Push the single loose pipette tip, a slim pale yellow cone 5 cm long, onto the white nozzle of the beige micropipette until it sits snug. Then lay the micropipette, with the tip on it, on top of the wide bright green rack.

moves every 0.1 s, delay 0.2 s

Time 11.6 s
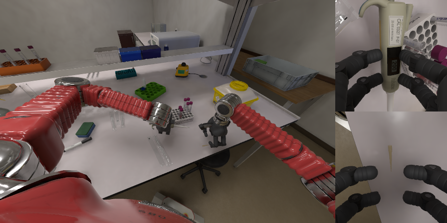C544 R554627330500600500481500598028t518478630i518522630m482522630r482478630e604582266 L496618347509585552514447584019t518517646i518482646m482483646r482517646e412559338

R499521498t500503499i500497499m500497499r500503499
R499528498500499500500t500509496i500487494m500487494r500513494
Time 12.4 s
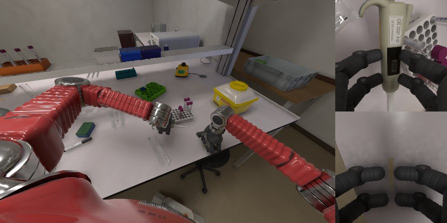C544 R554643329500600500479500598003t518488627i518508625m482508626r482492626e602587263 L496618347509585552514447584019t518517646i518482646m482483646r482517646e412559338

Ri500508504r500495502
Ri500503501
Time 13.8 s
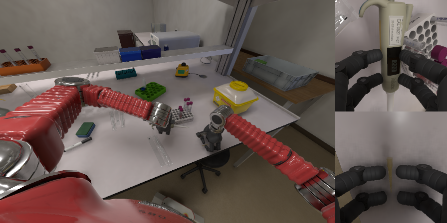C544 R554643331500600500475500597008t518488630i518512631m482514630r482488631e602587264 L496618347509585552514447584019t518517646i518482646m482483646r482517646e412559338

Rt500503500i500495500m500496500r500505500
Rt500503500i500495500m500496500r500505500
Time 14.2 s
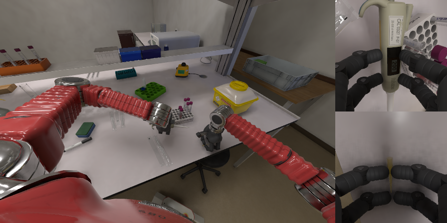C544 R554643331500600500475500597000t518491630i518507631m482509630r482493631e602586264 L496618347509585552514447584019t518517646i518482646m482483646r482517646e412559338

Rt500500499i500498498m500499499r500502498
Rt500502498i500494496m500496497r500505496 Lt500468481
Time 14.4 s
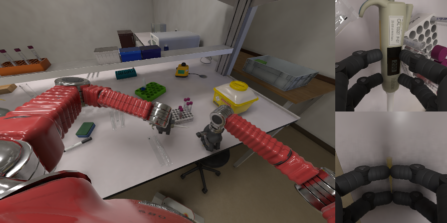C544 R554642331500600500475500597000t518492631i518507631m482508631r482494631e602586264 L496618347509585552514447584019t518517646i518482646m482483646r482517646e412559338

Rr500506496
hold
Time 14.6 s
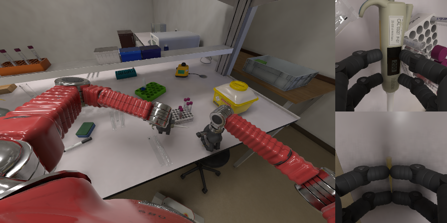C544 R554642331500600500475500597000t518491630i518506630m482508630r482494631e602586264 L496618347509585552514447584019t518517646i518482646m482483646r482517646e412559338

Rt500503498
hold
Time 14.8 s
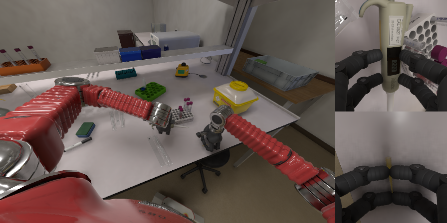C544 R554643331500600500475500597000t518491630i518506630m482507630r482495630e602586264 L496618347509585552514447584019t519517646i518482646m482483646r482517646e412559338

hold
R500495499
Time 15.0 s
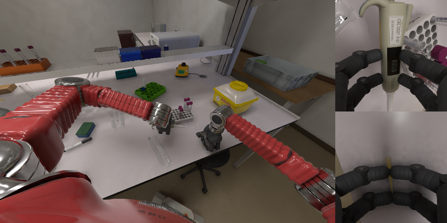C544 R554643331500600500475500597000t518492630i518506630m482507630r482495630e602586264 L496618347509585552514447584019t519517646i518482646m482483646r482517646e412559338

R500491499
R500488500
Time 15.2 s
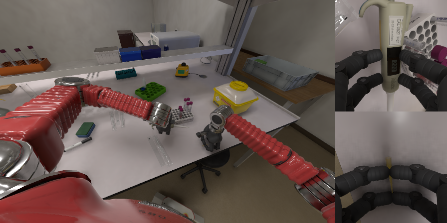C544 R554642331500600500474500597000t518492630i518506630m482507630r482495630e602586264 L496618347509585552514447584019t519517646i518482646m482483646r482517646e412559338

R499488500
R498485500500503500500
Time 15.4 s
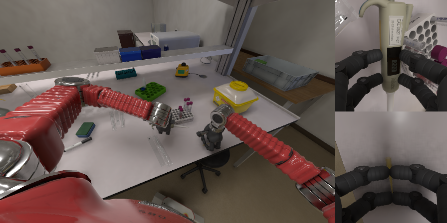C544 R554640331500600500475500597000t518492630i518506630m482507630r482495630e602586264 L496618347509585552514447584019t519517646i518482646m482483646r482517646e412559338

R497482501499507501500
R494480505498510503500
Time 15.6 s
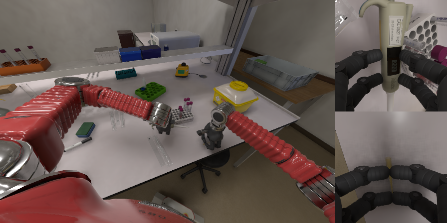C544 R554637331500600500476500597000t518492630i518506630m482507630r482495630e602585265 L496618347509585552514447584019t519517646i518482646m482483646r482517646e412559338

R491479508497512505500
R487480511496513507500
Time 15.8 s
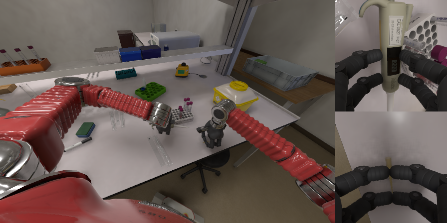C544 R553633332498600499483501599000t518492630i518506630m482507630r482495630e601584266 L496618347509585552514447584019t519517646i518482646m482483646r482517646e412559338

R485483512495513509500
R483486512495513509500
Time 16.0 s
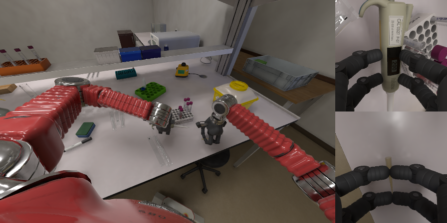C544 R550629334493600496492503600000t518492630i518506630m482507630r482495630e599583269 L496618347509585552514447584019t519517646i518482646m482483646r482517646e412559338

R483489511495512509500
R483491510495510508500
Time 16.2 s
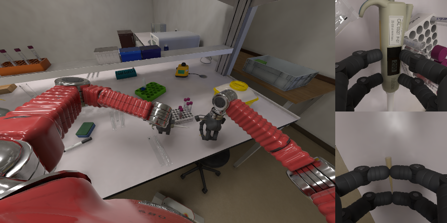C544 R546626337485599493502507600000t518492630i518506630m482507630r482495630e596583271 L496618347509585552514447584019t519517646i518482646m482483646r482517646e412559338

R484494507495509507500
R486496504496508505500
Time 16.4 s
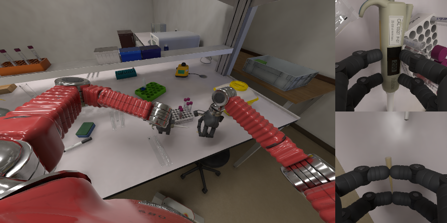C544 R542625339478597491509511599000t518492630i518506630m482507630r482495630e593582273 L496618347509585552514447584019t519517646i518482646m482483646r482517646e412559338

R489498502497506504500
R494498501498503502500
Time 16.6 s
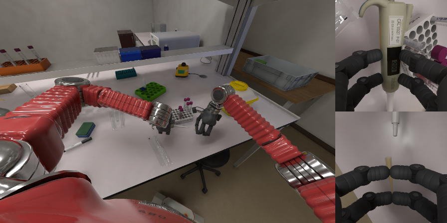C544 R539624340474596489514515598000t518492630i518506630m482507630r482495630e590583274 L496618347509585552514447584019t519517646i518482646m482483646r482517646e412559338

hold
hold
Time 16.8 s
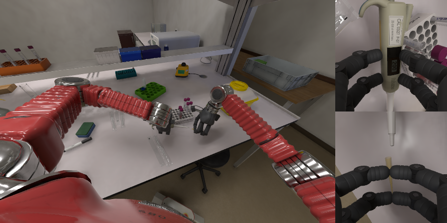C544 R538624341472595488517517597000t518492630i518506630m482507630r482495630e589583275 L496618347509585552514447584019t519517646i518482646m482483646r482517646e412559338

R500499499 Lt500468482r500455467
R499499499
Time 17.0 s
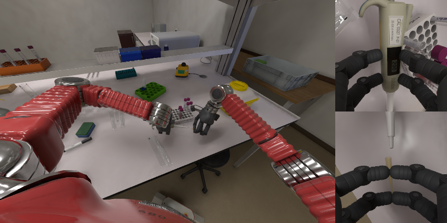C544 R538624341472595488517517597000t518492630i518506630m482507630r482495630e589583275 L496618347509585552514447584019t519517646i518482646m482483646r482517646e412559338

R497497501499501497500
R495496503498502494500
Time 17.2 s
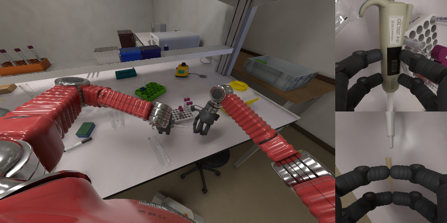C544 R538624341472595488517517597000t518492630i518506630m482507630r482495630e589583275 L496618347509585552514447584019t519517646i518482646m482483646r482517646e412559338

R495496503
R495498501
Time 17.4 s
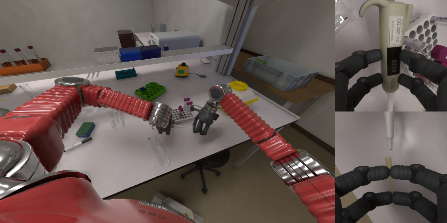C544 R537623341476596487519518597000t518492630i518506630m482507630r482495630e587581277 L496618347509585552514447584019t519517646i518482646m482483646r482517646e412559338

R497499499
hold
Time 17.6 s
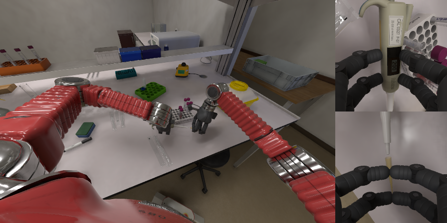C544 R536623342477596487519518596000t518492630i518506630m482507630r482495630e587581277 L496618347509585552514447584019t519517646i518482646m482483646r482517646e413559337

R498497499
R498496500
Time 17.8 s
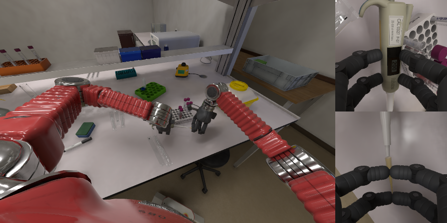C544 R536623342477596487519518596000t518492630i518506630m482507630r482495630e586581278 L496618347509585552514447584019t519517646i518482646m482483646r482517646e412559338

R499496500
R499496500500500499500
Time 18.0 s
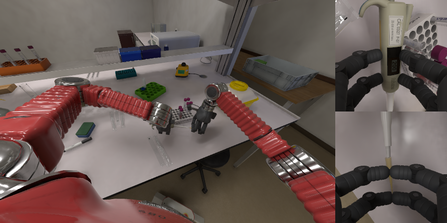C544 R535623342477596487519518596000t518492630i518506630m482507630r482495630e586581278 L496618347509585552514447584019t519517646i518482646m482483646r482517646e412559338

R498495500499499494500
R496495500498498489500e493482512
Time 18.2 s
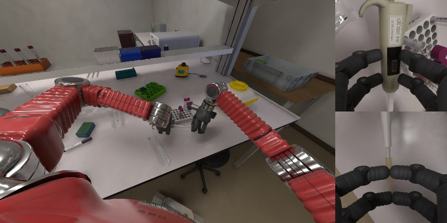C544 R535622342477596487519518596000t518491630i518506630m482507630r482495630e586580278 L496618347509585552514447584019t519517646i518482646m482483646r482517646e412559338

R496495500498498487500e493476515
R497496501498498488500e492476514
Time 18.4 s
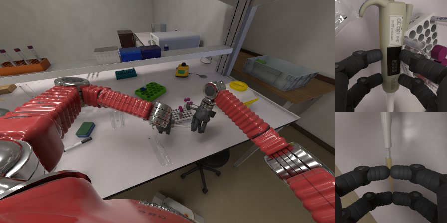C544 R535622342485598485519518596000t518492630i518506630m482507630r482495630e584577280 L496618347509585552514447584019t519517646i518482646m482483646r482517646e412559338

R497497500498498490500e491482510
R498497500499498491500
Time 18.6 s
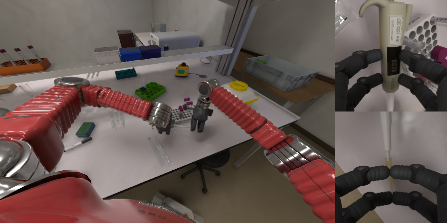C544 R535621342494598483520518596000t518492630i518506630m482507630r482495630e582572283 L496618347509585552514447584019t519517646i518482646m482483646r482517646e412559337

hold
R498498499500500498500
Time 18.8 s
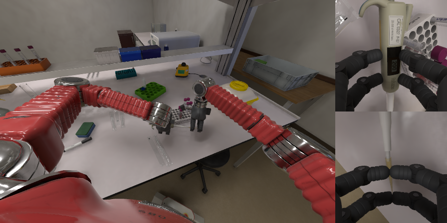C544 R535621342501598482519517597000t518492630i518506630m482507630r482495630e580569285 L496618347509585552514447584019t519517646i518482646m482483646r482517646e412559337

hold
hold
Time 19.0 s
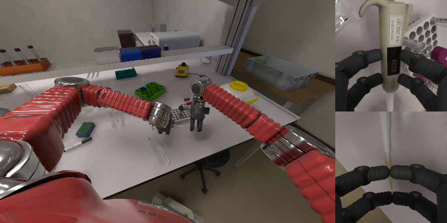C544 R535621342503598482519517597000t518492630i518506630m482507630r482495630e580569286 L496618347509585552514447584019t519517646i518482646m482483646r482517646e412559337

R496499499t500505496i500492496m500493496r500508495e500495502
R493498500t500512492i500483489m500484489r500517488e499492503
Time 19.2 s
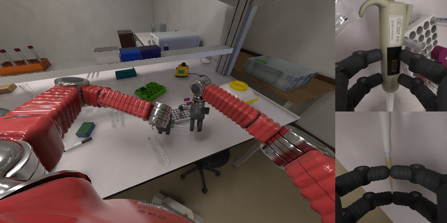C544 R535621342503598482520517597000t518492630i518506630m482507630r482495630e580569286 L496618347509585552514447584019t519517646i518482646m482483646r482517646e412559338

R492498500t500518486i500474479m500476480r500525478e497493503
R490498500t500520484i500471475m500474478r500528475e496495502
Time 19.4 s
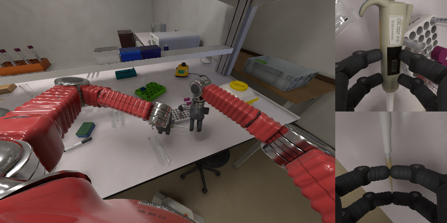C544 R534621343503598482520517596000t518492630i518506631m482506629r482495630e580567286 L496618347508585552514447584019t519517646i518482646m482483646r482517646e412559338

R489498500i500469473m500473477r500529475e494496503
R489498500t500520483
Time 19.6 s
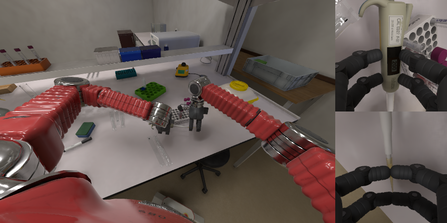C544 R533621343503598482520517596000t518493630i518506631m482506629r482496629e579566287 L496618347508585552514447584019t519517646i518482646m482483646r482517646e412559337

R489498501
R488498501
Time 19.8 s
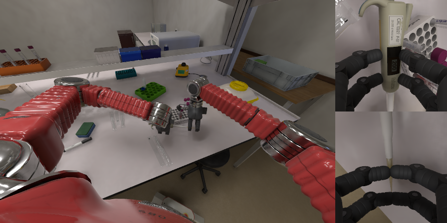C544 R532621343504598482520517596000t518493630i518506631m482506629r482496629e578565287 L495618347508585552514447584019t519517646i518482646m482483646r482517646e412559337

hold
Lt499467480r500456469
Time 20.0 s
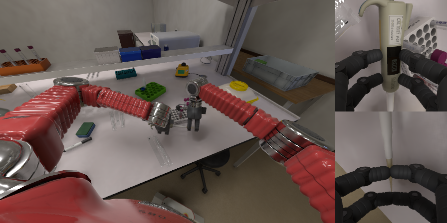C544 R531621343504598482521517596000t518493631i518506631m482506629r482496630e577565288 L495618348507585552514447584019t519517646i518482646m482483646r482517646e411559337

R495497498
R500497498
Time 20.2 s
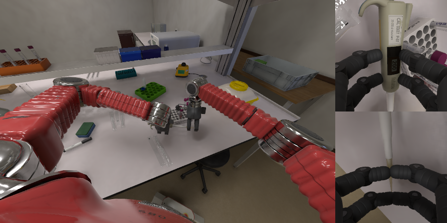C544 R531621343504598482521517596000t518493631i518506631m482506629r482496630e577565288 L495618348507585552514447584019t519517646i518482646m482483646r482517646e411559337

R503498498
R505498498
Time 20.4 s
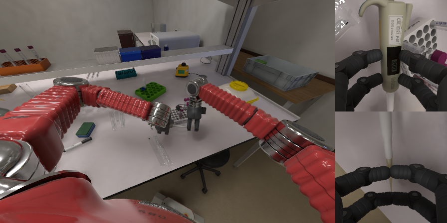C544 R532621343504598482520517596000t518493631i518506631m482506629r482496630e578565287 L495618347508585552514447584019t518516645i518482646m482483646r482517646e412559337

R504498498
R503498498t501519484i500471474m500474479r500526477
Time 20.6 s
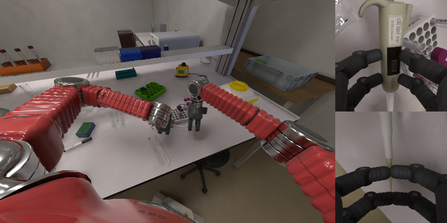C544 R533621343503598482520517597000t518493631i518506631m482506629r482496630e579565287 L496618347509585552514447584019t518516645i518482646m482483646r482517646e412559338

R502499499t501517486i500473477m500476481r500525480
R502499499t501518485i500473476m500475480r500526478
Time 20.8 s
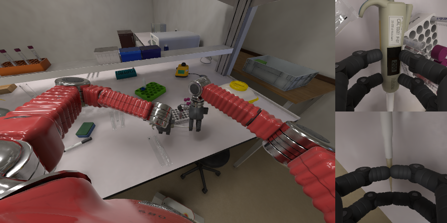C544 R533621342503598482520517597000t518493631i518505631m482506629r482496630e580566287 L496618347509585552514447584019t518516645i518482646m482483646r482517646e413559338

Rt500520483i500471473m500473477r500528475
hold
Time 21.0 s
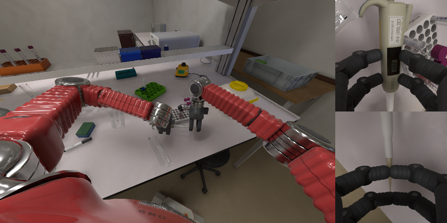C544 R534621342503598482520517597000t519493631i518505631m482506629r482496630e580566287 L497618347509585552514447584019t518516645i518482646m482483646r482517646e413559338

hold
R500499500
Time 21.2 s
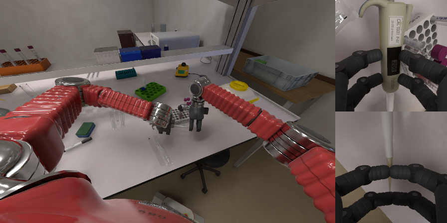C544 R534621342503598482519517597000t519493631i518505631m482506629r482496630e580566286 L497618347509585552514447584019t518516645i518482646m482483646r482517646e413559338

R499499500t500516488i500476481m500478484r500522483
Rt500506496i500491494m500491495r500509495
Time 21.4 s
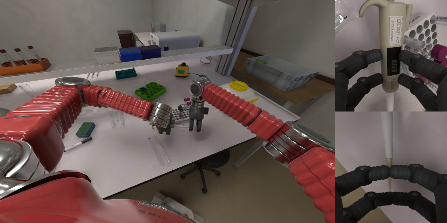C544 R534621342503598482520517597000t518493631i518505631m482506629r482496630e580566287 L497618347509585552514447584019t518516645i518482646m482483646r482517646e413559338

Rt500499500i500499500m500499500r500501500
Ri500501500m500501500r500499500
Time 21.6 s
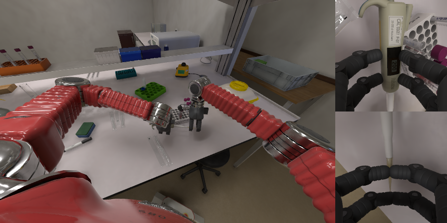C544 R533621343503598482520517597000t519493631i518505631m482506629r482496630e580566287 L496618347509585552514447584019t518516645i518482646m482483646r482517646e413559338

Rt500499500
Rt500499500i500502500m500500499r500500499
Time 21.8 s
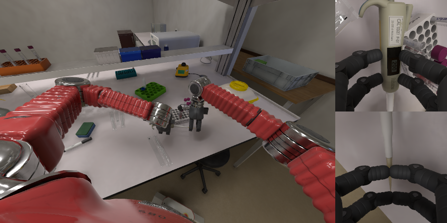C544 R533621343503598482520517597000t518492631i518505632m482508630r482495631e580566287 L496618347509585552514447584019t518516645i518482646m482483646r482517646e413559338

Rt500497499i500503499m500502499r500498499
Rt500493500i500508500m500506500r500492500
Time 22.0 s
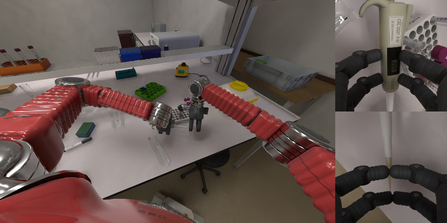C544 R533621343503598482520517597000t518491631i518506631m482508630r482494631e580566287 L496618347509585552514447584019t518516645i518482646m482483646r482517646e413559338

Rt500493500i500508500m500506501r500491500
Rt500497500i500506500
